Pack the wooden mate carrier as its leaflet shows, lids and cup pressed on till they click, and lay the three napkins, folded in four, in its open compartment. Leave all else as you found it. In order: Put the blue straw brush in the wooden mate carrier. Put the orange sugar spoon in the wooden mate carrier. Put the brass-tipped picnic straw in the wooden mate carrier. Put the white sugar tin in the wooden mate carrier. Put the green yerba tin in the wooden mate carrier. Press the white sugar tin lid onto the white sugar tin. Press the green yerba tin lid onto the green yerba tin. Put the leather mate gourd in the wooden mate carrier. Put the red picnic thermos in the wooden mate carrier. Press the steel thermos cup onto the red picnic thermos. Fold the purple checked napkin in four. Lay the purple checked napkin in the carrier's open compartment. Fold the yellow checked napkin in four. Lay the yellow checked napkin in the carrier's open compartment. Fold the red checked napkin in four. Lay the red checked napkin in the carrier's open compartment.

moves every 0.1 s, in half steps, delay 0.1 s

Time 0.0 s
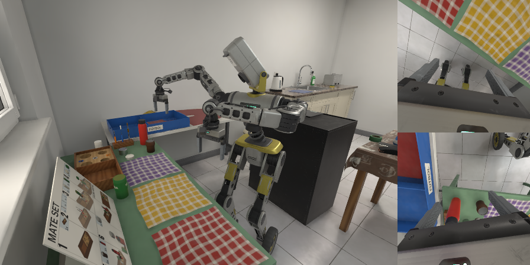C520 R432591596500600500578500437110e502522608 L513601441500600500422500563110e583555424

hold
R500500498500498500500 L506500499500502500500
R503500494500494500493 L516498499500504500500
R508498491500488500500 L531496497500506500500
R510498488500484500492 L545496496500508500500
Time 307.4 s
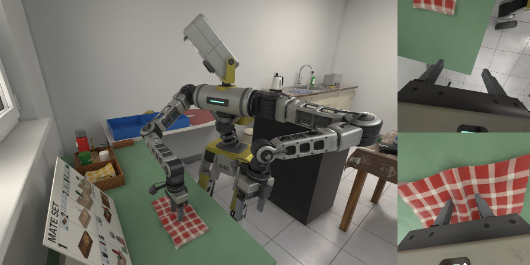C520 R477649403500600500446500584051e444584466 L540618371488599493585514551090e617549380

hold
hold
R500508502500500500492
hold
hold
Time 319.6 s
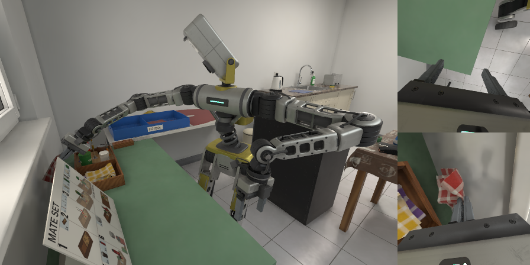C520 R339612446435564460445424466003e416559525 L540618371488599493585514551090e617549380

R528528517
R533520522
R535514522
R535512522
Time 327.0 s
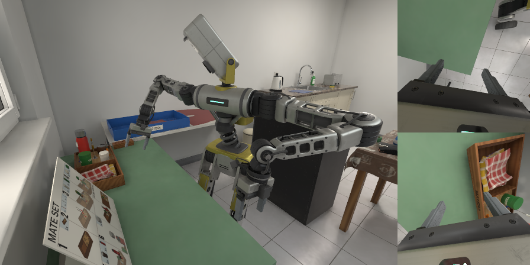C520 R412616493467593480421462452090e441536569 L540618371488599493585514551090e617549380

done
